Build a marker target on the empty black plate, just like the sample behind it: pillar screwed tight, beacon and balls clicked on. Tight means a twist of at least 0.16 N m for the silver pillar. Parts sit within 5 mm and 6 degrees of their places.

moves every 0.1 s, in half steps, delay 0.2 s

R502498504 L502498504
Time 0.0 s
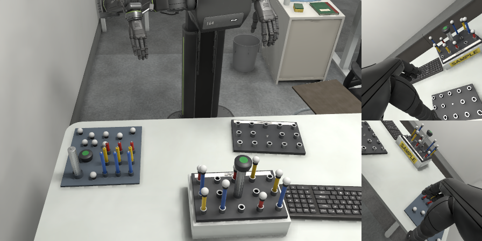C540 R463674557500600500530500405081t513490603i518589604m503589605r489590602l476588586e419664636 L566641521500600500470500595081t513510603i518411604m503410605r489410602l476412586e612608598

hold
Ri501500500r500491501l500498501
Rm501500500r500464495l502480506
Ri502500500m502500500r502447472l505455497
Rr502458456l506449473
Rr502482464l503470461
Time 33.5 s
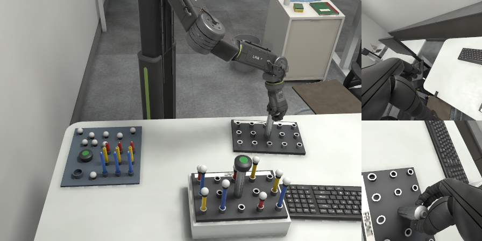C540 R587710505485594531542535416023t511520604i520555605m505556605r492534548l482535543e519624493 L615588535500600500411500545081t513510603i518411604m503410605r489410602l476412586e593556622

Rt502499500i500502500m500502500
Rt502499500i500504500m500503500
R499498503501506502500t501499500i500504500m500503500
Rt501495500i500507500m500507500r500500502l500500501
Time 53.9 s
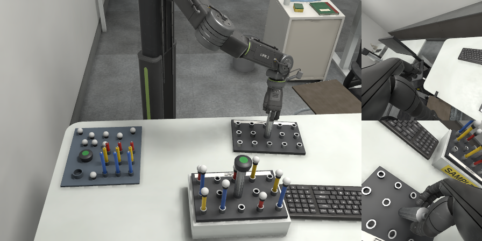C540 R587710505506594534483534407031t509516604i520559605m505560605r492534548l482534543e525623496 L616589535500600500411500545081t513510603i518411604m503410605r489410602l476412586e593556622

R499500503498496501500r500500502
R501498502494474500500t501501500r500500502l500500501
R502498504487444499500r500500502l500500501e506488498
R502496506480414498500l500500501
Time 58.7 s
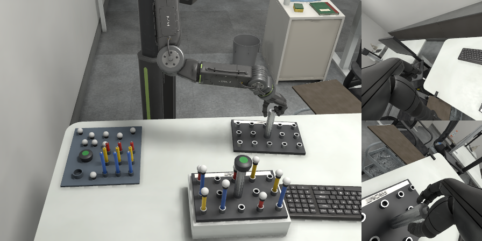C540 R586711506498600498593502537038t512514604i520565605m505565605r492534555l482533550e493657510 L615589535500600500411500545081t513510603i518411604m503410605r489410602l476412586e593556622

R501492502504396498500t500508500i500492500m501492500e594454481
R501492502504426498500t500512500i500489500m500488500e573462488
R498492501502458499500t500511500i500489500m500489500
Rt500502499i500501500m500500499
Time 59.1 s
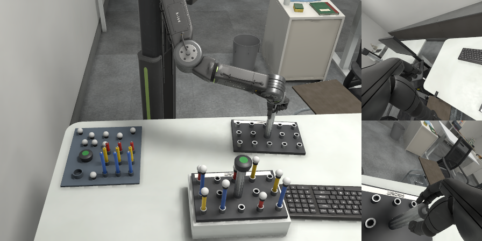C540 R586711506500600499551501586029t513519604i520560605m506559605r492534555l482533550e506651506 L616589535500600500411500545081t513510603i518411604m503410605r489410602l476412586e593556622

R499496503500492500500t500512496i499498499m500497497r500500499l500500499
R499496503500502500500t502523491i498492497m499491495r500500497l501500498
R500496504500534500500t502527489i498489496m499488494
R500496504500570500500l501500498
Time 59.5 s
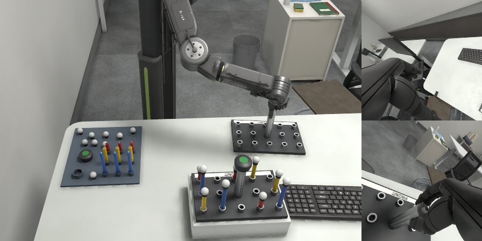C540 R586710506500600500540500592021t513522604i520556605m505556605r492534555l482533549e511648505 L615589535500600500411500545081t513510603i518411604m503410605r489410602l476412586e593556622

R502496504500606500500t502528488i498486495m500485494r500500498l501500498
R501496502499630498500r500500498
R499496503499642498500i499486496r500500498l500500498
R500498504500646496500
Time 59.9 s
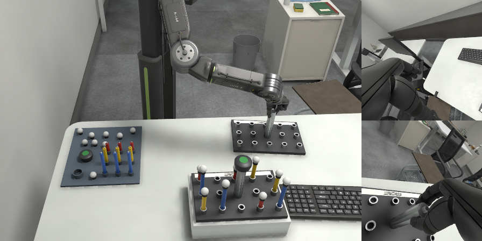C540 R586711506499600499572501569019t513523604i519556604m505555604r492534552l483533547e503650504 L615589535500600500411500545081t513510603i518411604m503410605r489410602l476412586e593556622

R502498504500646496500r500500498l500500498e451562565
R502496504500648496500
R501496502498652496500
R500496500497648497500t509529488i497490496r500501498l500501499
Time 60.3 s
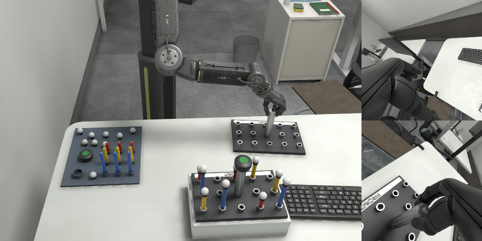C540 R586711506498600500600502497019t509523604i521554605m506556605r492534549l482533545e490655507 L616589535500600500411500545081t513510603i518411604m503410605r489410602l476412586e593556622

R499496498497622497500
R497496497496588500500t515529488m498483493
R497496497496552502500
R496496500t519529488r499501499l500501499
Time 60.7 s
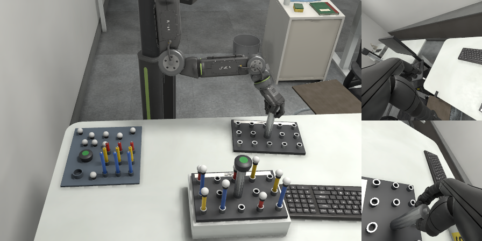C540 R587711507501600501571500430017t503524603i520552604m507556605r492535548l482534543e493668526 L616589536500600500411500545081t513510603i518411604m503410605r489410602l476412586e593556622

R496496502498512501500
Rt519529487i498489496
hold
hold
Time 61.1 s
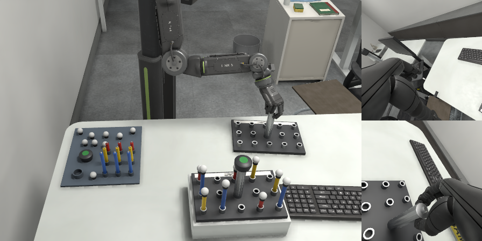C540 R586710505501600500559499419017t506524603i520554604m507554605r491535547l482535543e496670531 L615589535500600500411500545081t513510603i518411604m503410605r489410602l476412586e593556622

Rt510515496i499494498m498493497
R500496504t500499500i499500500m500499500
Ri500501500m501501500
Rt501499500i500501500m501502500
Rt501499500i500502500m500502500
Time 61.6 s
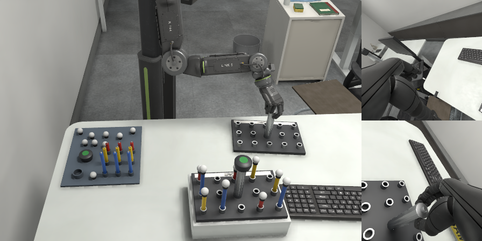C540 R586710506501600499559499419019t505523603i520555604m506554605r491535547l482535543e496670532 L616589535500600500411500545081t513510603i518411604m503410605r489410602l476412586e593556622

Rt501498500i500502500m500502500
Rt504491500i500509500m500509499r500500502l500500502
Rt505491501i500508501m499509500r500499503l500499503
Rt505495501m499506500r500499506l501498505
